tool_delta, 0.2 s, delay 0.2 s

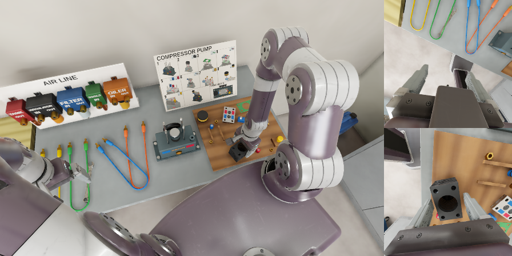R 222 838 364, 0 100 -1, -57 1 82, 73. L -338 585 132, 0 100 0, 85 0 52, 94. Base. Camera 906, 0 88 48, 100 0 0

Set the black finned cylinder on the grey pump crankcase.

R501500508500500500500 L500500500 B500500500
